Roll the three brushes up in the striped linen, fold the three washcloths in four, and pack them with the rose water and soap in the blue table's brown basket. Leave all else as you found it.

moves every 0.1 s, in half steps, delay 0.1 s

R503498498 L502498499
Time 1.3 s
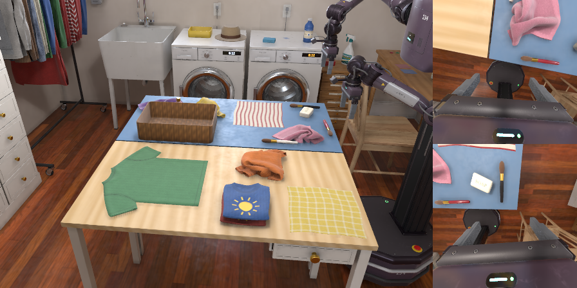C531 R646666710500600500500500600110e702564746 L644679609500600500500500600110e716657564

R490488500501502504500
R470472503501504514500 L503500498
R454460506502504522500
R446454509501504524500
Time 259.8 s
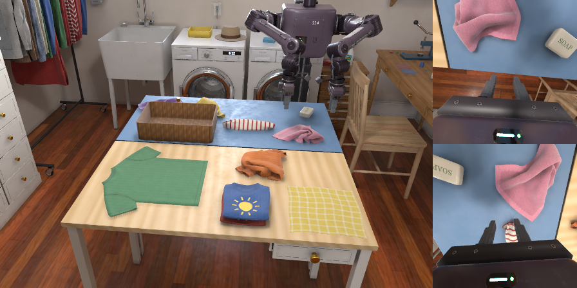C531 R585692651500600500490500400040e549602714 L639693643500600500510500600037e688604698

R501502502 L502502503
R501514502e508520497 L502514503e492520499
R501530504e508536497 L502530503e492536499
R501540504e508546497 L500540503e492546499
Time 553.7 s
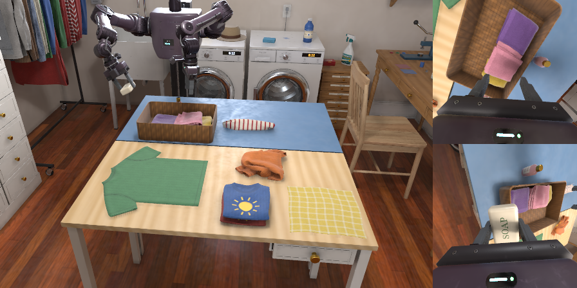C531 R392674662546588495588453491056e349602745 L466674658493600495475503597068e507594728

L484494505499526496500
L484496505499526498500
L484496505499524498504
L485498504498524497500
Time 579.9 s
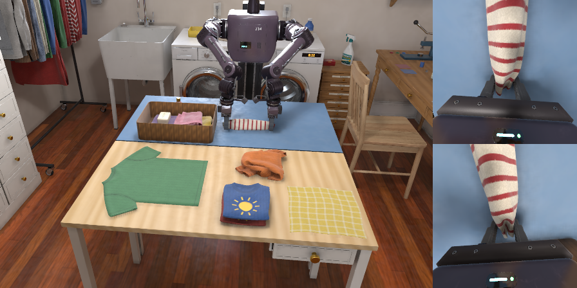C531 R513720651500600500490500401034e489623719 L568721648500600500511500599038e609621706

hold
R501500504500500500495 L501504504500500500494
hold
R500502503 L501502504
hold
R500500503500500500495 L500502503500500500494
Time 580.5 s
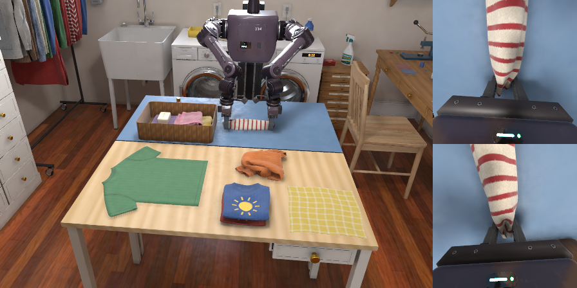C531 R513720651500600500490500401029e489623718 L568721648500600500511500599032e609621706

L500504503
hold
R498502504
R501502504500500500494 L500502503500500500494
hold
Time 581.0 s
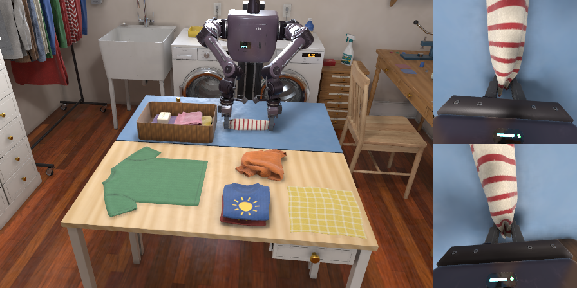C531 R513720651500600500490500401018e489623718 L568721648500600500510500599020e609621706

R500500503
hold
R500500503500500500495 L500500503500500500494
hold
L501502504
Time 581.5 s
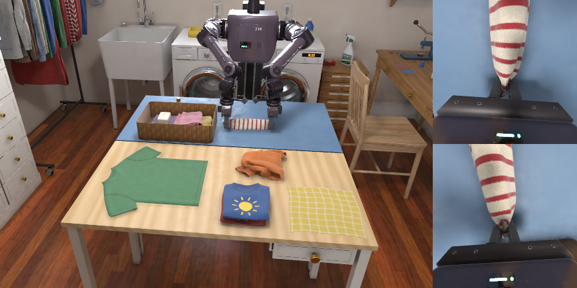C531 R513720651500600500490500401013e489623719 L568721648500600500510500599014e608621706

hold
R498500504500500500496 L501502504500500500495
hold
hold
hold
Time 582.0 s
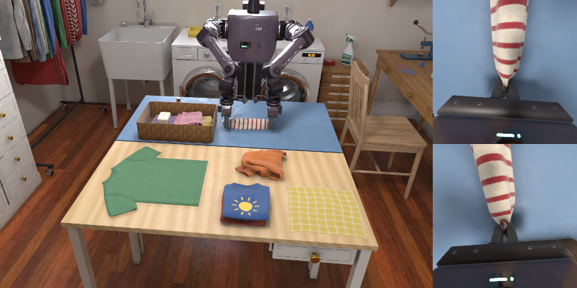C531 R513720651500600500490500401008e488623719 L568721648500600500510500599008e609621706

R500500503500500500497 L501502502500500500497
hold
hold
R500502503
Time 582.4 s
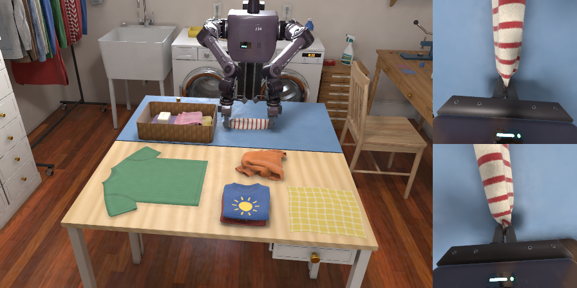C531 R513720651500600500490500401004e488623719 L568721648500600500510500599005e609621706

R500502503500500500497 L502502503500500500497
hold
hold
R498500504500500500504 L502502503500500500504
hold
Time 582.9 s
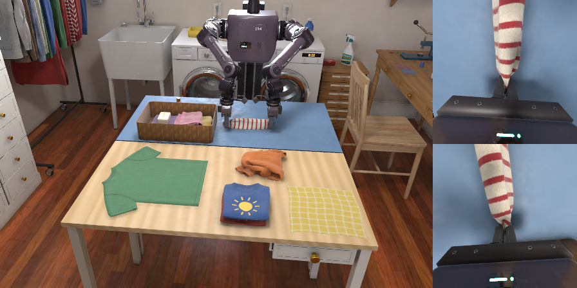C531 R513720651500600500490500401004e489623719 L568721648499600500511500599004e609621706

hold
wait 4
R500500503
Re512496499
hold
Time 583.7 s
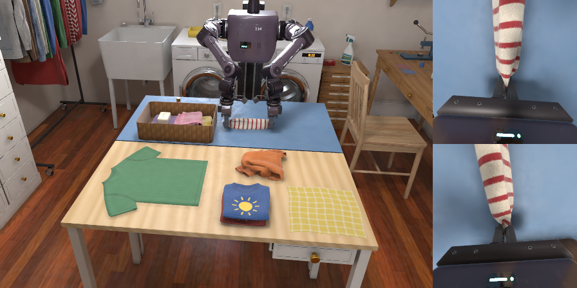C531 R513720651500600500490500401004e488623719 L568721648499600500511500599005e609621706

R500494503 L502496503
R500482503 L501484504500500497500
R501470504498500501500 L500470503
R500464503e503494500 L500462503
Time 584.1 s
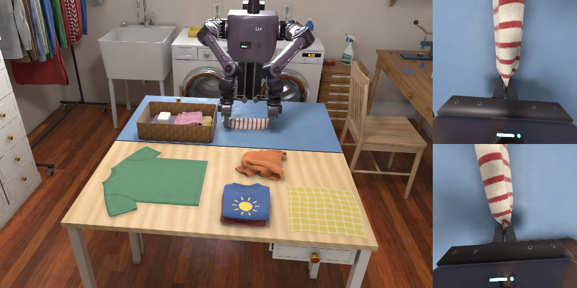C531 R513719651500600500490500401004e489620719 L568719648500600500511500599005e609621706

R500462503e500500500 L501462502
R498464501e504502499 L502464499497500500500
R499464498498502501500 L499462496
R499462496496502501500 L501462494497500500500
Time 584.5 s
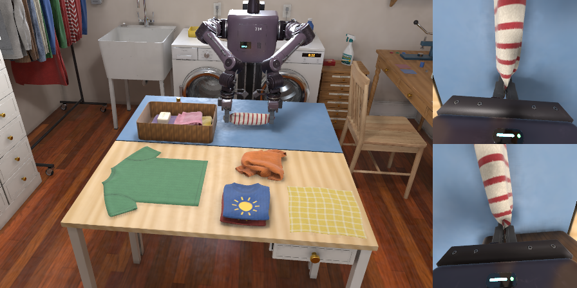C531 R513711651499600499490499401004e487618719 L568712648500600499511501599005e609616707

R499460496496500501500 L499462493497500500500
R498462494497500500500 L499462493496500501500
R498462491496500501500 L499462488496500501500
R499462488494500499500 L501460484496500501500
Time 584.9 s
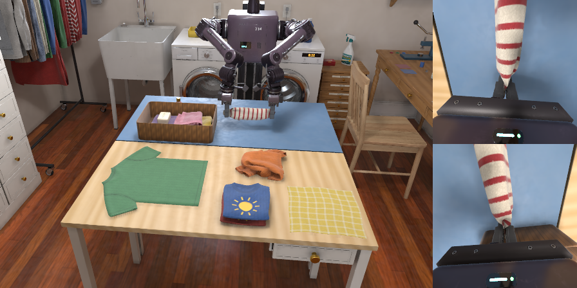C531 R512704649499600497489497401004e487614720 L568705646501600497511503599005e609612708

R498462484494500499500 L498462481494500499500
R497462480493500501500 L497462477493500501500
R497464477493500501500 L498464471493500501500
R496466472493500501500 L498466471493500501500
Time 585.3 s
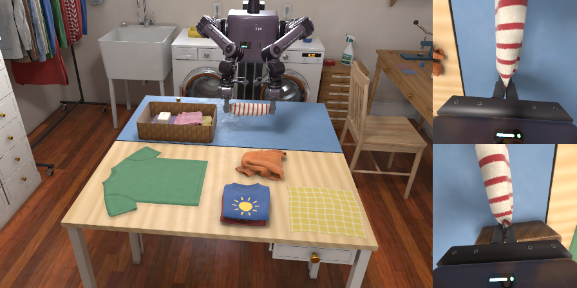C531 R512695645499600492489492401004e488611721 L567695641500600493511507599005e607609709

R496470472491500502500 L498470471491500502500
R496474472491500502500 L498474468491500502500
R498478474493500501500 L497478470493500501500
R496482475493500501500 L498482471492500499500
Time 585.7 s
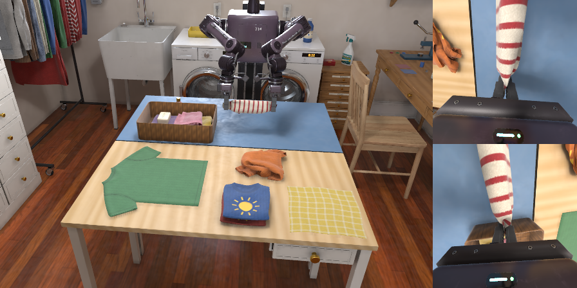C531 R511689638498599487489487402004e493610721 L567689633499599487511513599005e603608709

R496484472491500502500 L498484471490500500500
R496486472491500502500 L498486471491500502500
R498488474491500502500 L500488470493500501500
R496490475490500500500e533524497 L497490470493500501500e455528504
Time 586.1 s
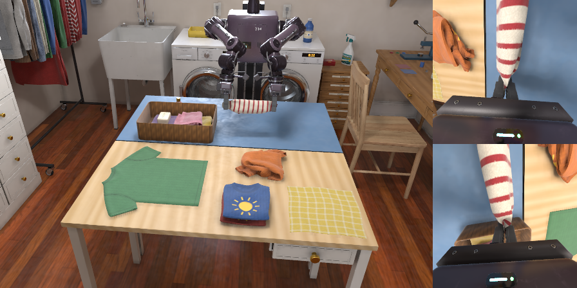C531 R511685631497598481489481402004e500613720 L566686626499598481511519598005e597610709

R495490474492500499500e526524498 L497490470491500502500e461530502
R494490476490500500500e524526499 L498492471491498502500
R498494484e519524498 L500494480493500501500
R496498495496500501500e510520497 L501496494
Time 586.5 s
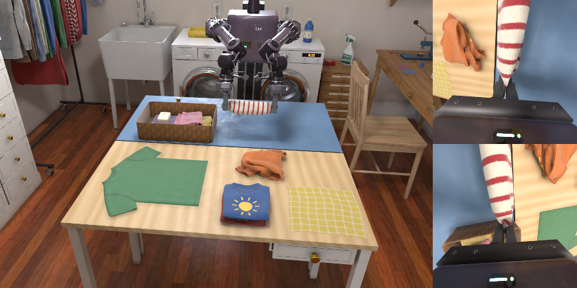C531 R510684624497597476489476403004e505617719 L565684618498597477510523597005e589616710

R496498505e503512498
L502498509
hold
hold
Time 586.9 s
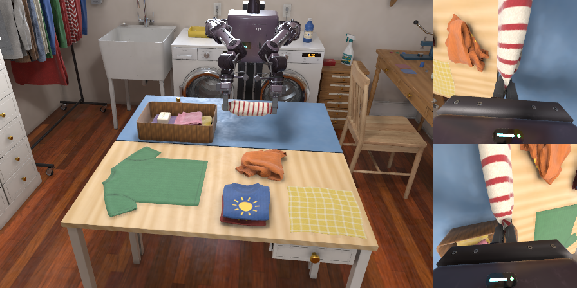C531 R510683622497596474490474404004e506618719 L565683616498597475511525596005e587617710

R499500508
hold
B500499500
hold
B500498500
hold
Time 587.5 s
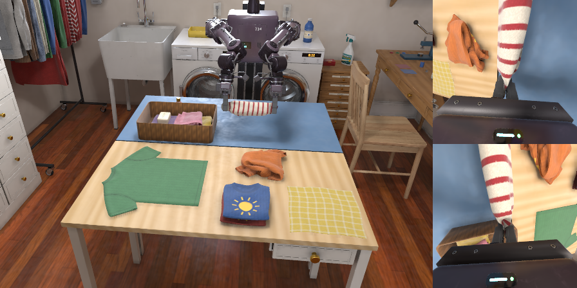C531 R509683622497596474490474404004e506618719 L564683616498597475511525596005e587617710

B500498500
B500497500
B500497500
B500497500
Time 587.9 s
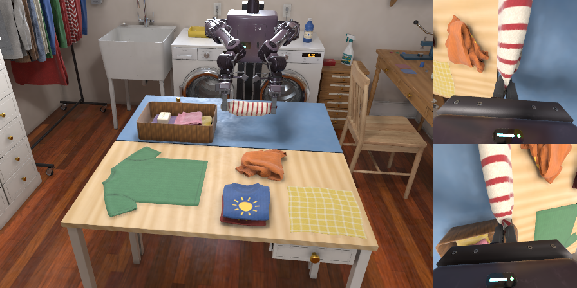C531 R508683622497596474490474404004e505618719 L564683616498597475511525596005e586617710

B500497500
B500496500
B500496500
B500496500
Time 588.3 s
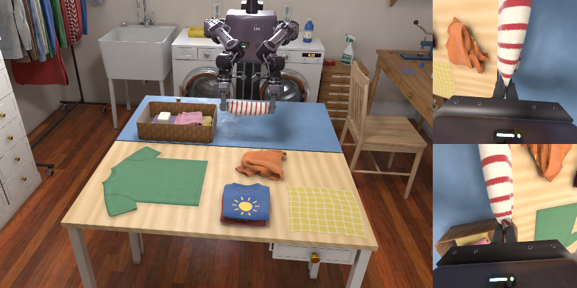C531 R507683622497596474490474404004e503618719 L562683616498597475511525596005e584617710

B500496500
B500495500
B500495500
B500495500
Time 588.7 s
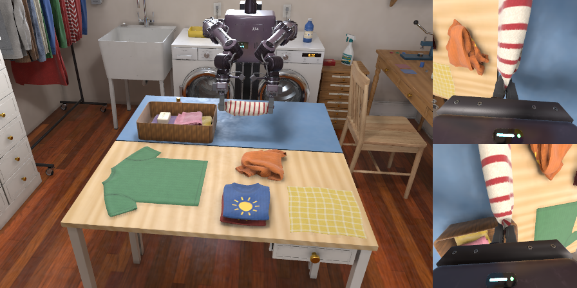C531 R505683622497596474490474404004e501618720 L560683616498597475511525596005e583617711

B500495500
B500495500
B500495500
B500495500
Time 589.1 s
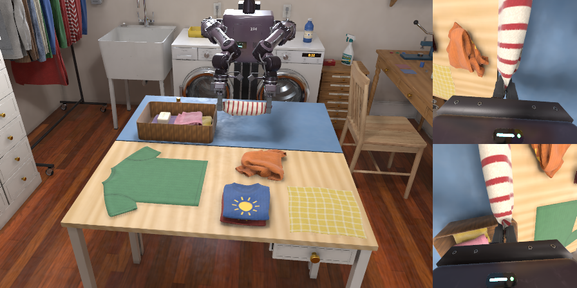C531 R503683622497596474490474404004e499618720 L558683616498597475511525596005e580617711

B500494500
B500494500
B500495501
B500495500
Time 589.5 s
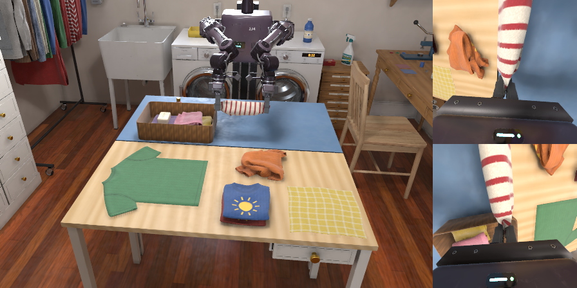C531 R501683623497596474490474404004e497618720 L556683617498597475511525596005e578617711

B500495500
B500495500
B500495500
B500495500
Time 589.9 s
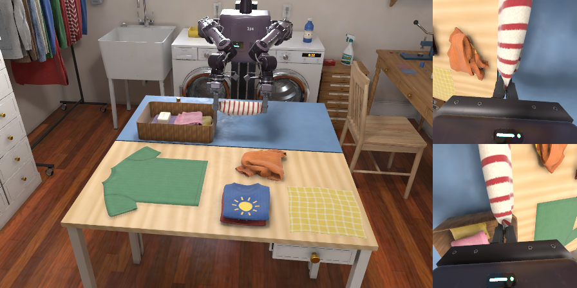C531 R498683623497596474490474404004e495618720 L554683617498597475510525596005e576617711

B500495500
B500495500
B500496500
B500496500
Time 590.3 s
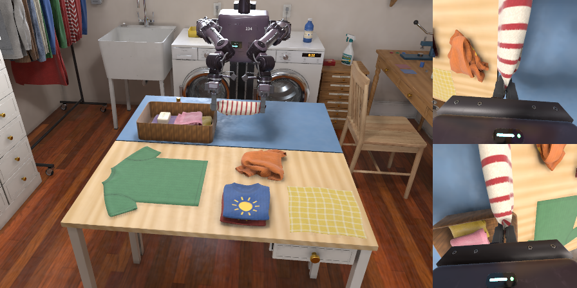C531 R496683623497596474490474404004e492618721 L552683617498597475511525596005e574617711

B500496500
B500497501
B500497500
B500497500
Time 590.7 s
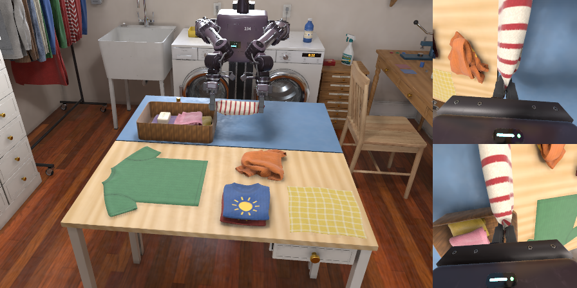C531 R495683623497596474490474404004e491618721 L550683617498597475510525596005e572617712

hold
B500498500
hold
B500498500
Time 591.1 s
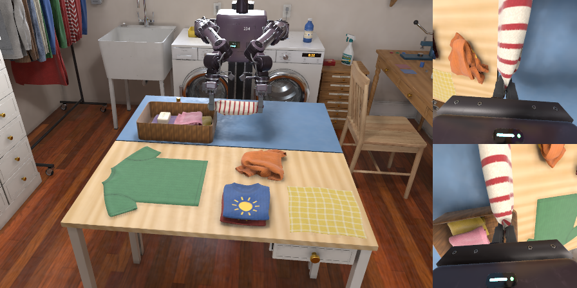C531 R494683623497596474490474404004e490618721 L549683617498597475510525596005e571617712

hold
hold
hold
hold
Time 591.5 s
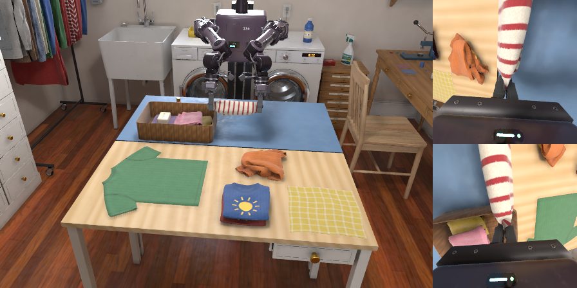C531 R493683624497596474490474404004e489618721 L548683618498597475510525596005e571617712

hold
B500499500
B500498500
hold
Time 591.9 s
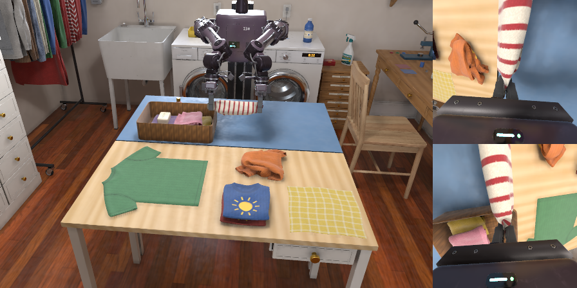C531 R493683624497596474490474404004e489618721 L548683618498597475510525596005e570617712

B500498500
B500497500
B500497500
B500497500
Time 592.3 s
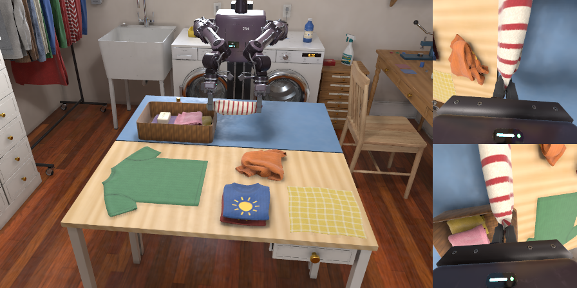C531 R492683624497596474490474404004e488618721 L547683618498597475510525596005e569617712

B500497500
B500496500
B500496500
B500496500
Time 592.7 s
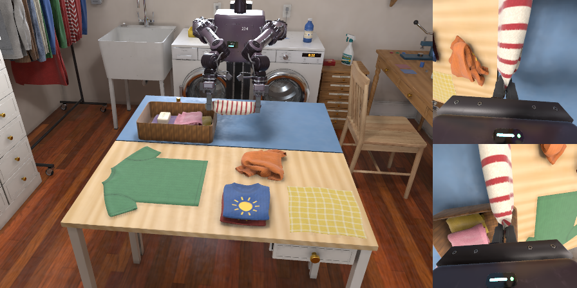C531 R491683624497596474490474404004e487618721 L546683618498597475510525596005e568617712

B500496500
B500495500
B500495501
B500495501
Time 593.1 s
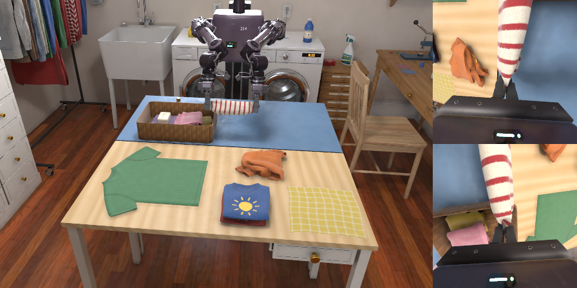C531 R489683624497596474490474404004e485618721 L544683618498597475510525596005e566617712

B500495500
B500495500
B500495500
B500494500
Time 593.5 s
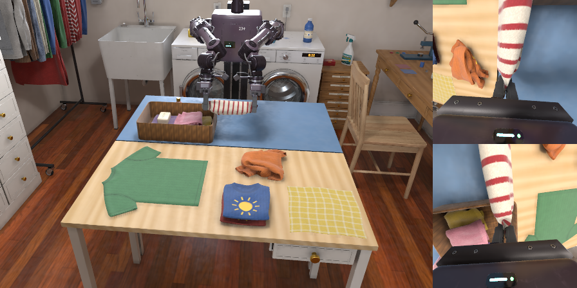C531 R487683624497596474490474404004e483618722 L542683618498597475510525596005e564617713

B500494500
B500495500
B500495500
B500495500
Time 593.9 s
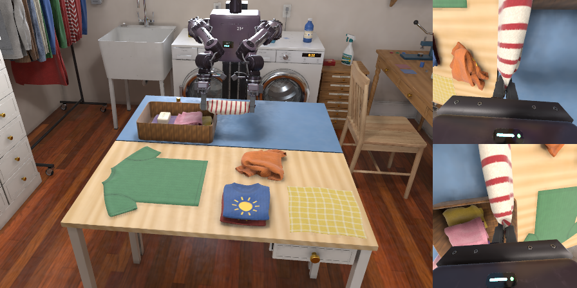C531 R484683624497596474490474404004e480618722 L539683619498597475510525596005e562617713

B500494500
B500495500
B500495500
B500495500
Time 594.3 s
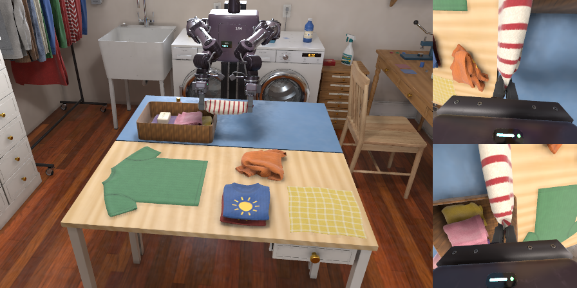C531 R482683625497596474490474404004e478618722 L537683619498597475510525596005e559617713

B500495500
B500496500
B500496500
B500496500
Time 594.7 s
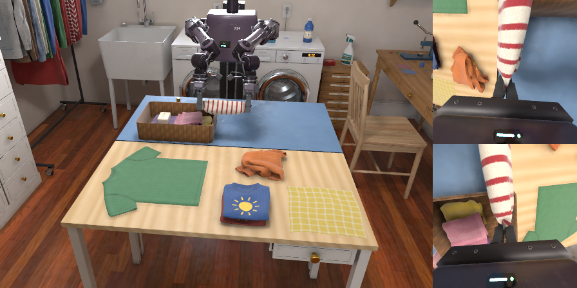C531 R480683625497596474490474404004e476618722 L535683619498597475510525596005e557617713

B500496500
B500497500
B500497500
B500497500
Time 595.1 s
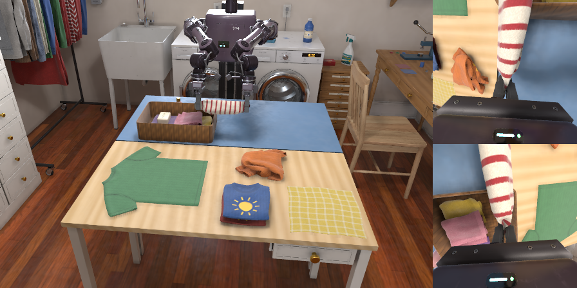C531 R478683625497596474490474404004e474618722 L534683619498597475510525596005e556617714

B500497500
hold
B500498500
hold
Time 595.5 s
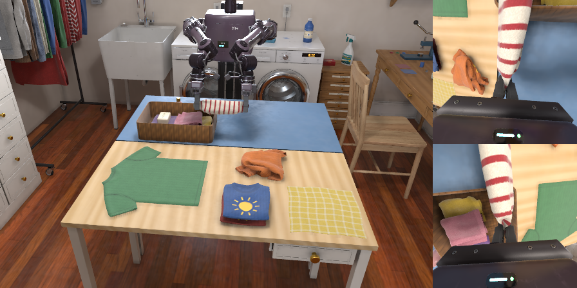C531 R477683625497596474490474404004e473618723 L532683619498597475510525596005e555617714

hold
hold
hold
B500499500
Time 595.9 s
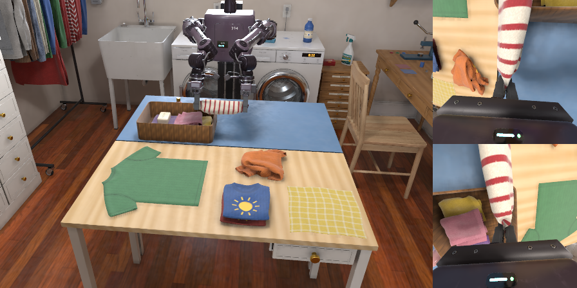C531 R477683625497596474490474404004e473618723 L532683619498597475510525596005e554617714

hold
hold
B500499500
B500498500
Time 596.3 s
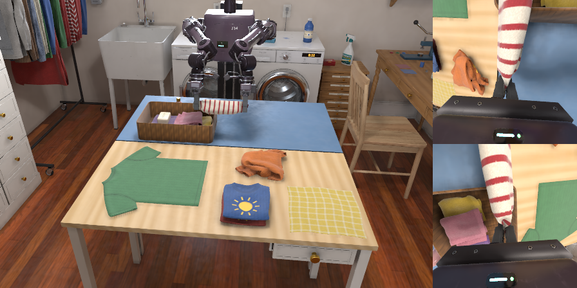C531 R476683625497596474490474404004e473618723 L532683619498597475510525596005e554617714

B500498500
B500498500
B500497500
B500496501
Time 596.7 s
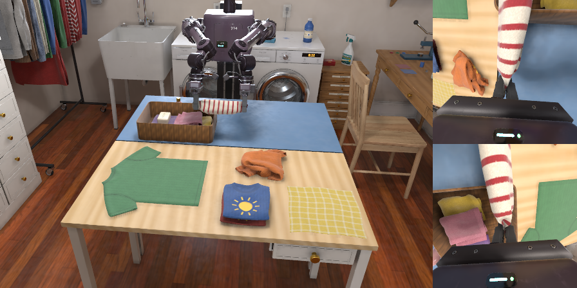C531 R476683625497596474490474404004e472618723 L531683619498597475510525596005e553617714

B500496501
B500497500
B500497499
B500496500
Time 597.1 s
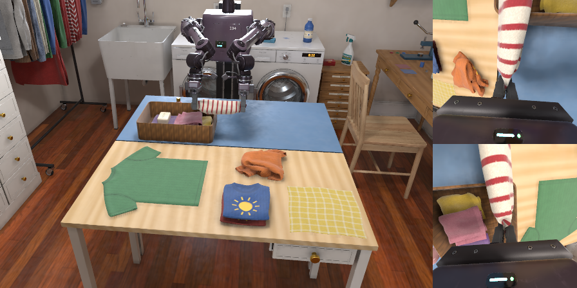C531 R474683625497596474490474404004e470618723 L529683620498597475510525596005e552617714

B500495500
B500495500
B500495500
B500495500
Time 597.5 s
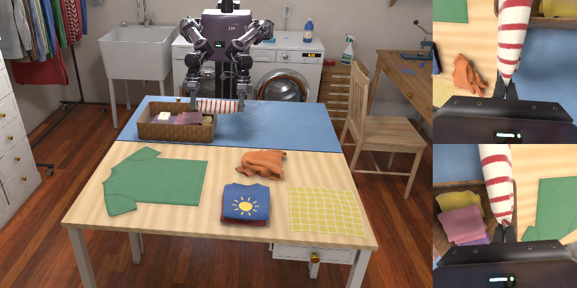C531 R472683626497596474490474404004e468618723 L527683620498597475510525596005e550617714

B500495500
B500495500
B500495500
B500495500
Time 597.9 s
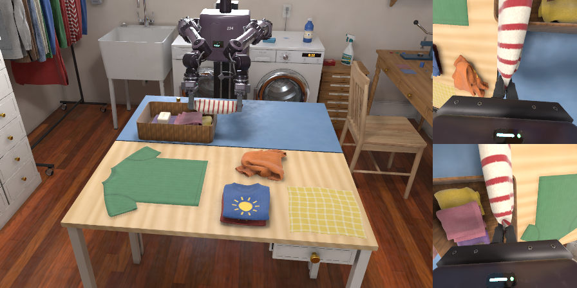C531 R470683626497596474490474404004e466618723 L525683620498597475510525596005e547617714

B500494500
B500494501
B500495501
B500495500
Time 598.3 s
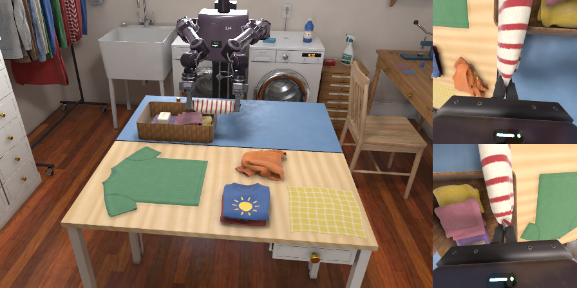C531 R468683626497596474490474404004e464618723 L523683620498597475510525596005e545617715

B500495500
B500495500
B500495500
B500495500
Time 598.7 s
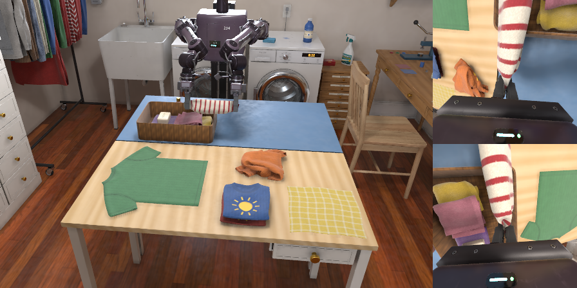C531 R466683626497596474490474404004e462618724 L521683621498597475510525596005e543617715

B500495500
B500495500
B500496500
B500496500
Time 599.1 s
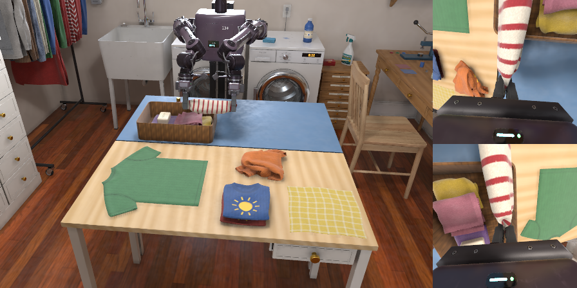C531 R463683626497596474490474404004e460618724 L519683621498597475510525596005e541617715

B500496500
B500497500
B500497500
B500497500
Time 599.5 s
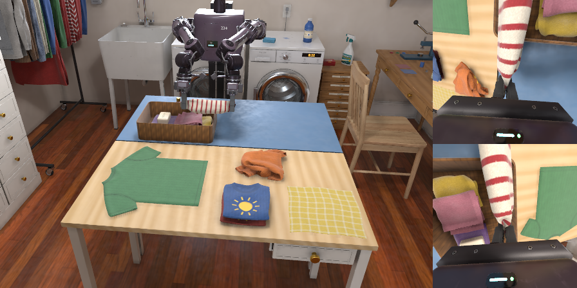C531 R462683627497596474490474404004e458618724 L517683621498597475510525596005e539617715

B500497500
hold
B500498500
hold
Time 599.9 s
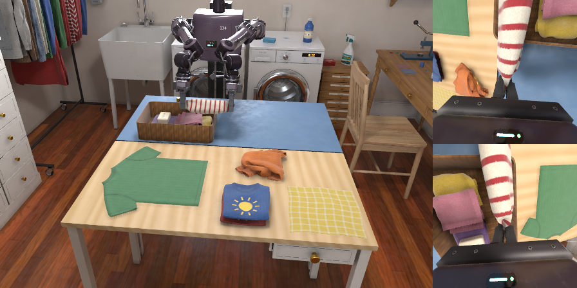C531 R461683627497596474490474404004e457618724 L516683621498597475510525596005e538617715

hold
hold
hold
B500499500
hold
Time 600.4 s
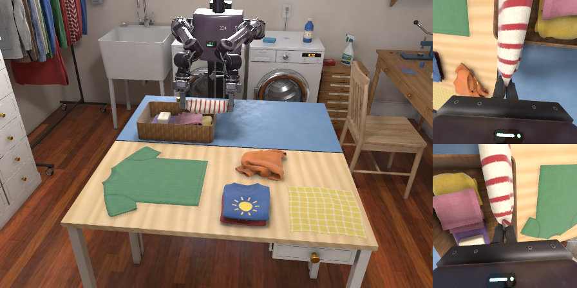C531 R461683627497596474490474404004e456618724 L516683621498597475510525596005e538617715

hold
B500499500
B500498500
B500498500
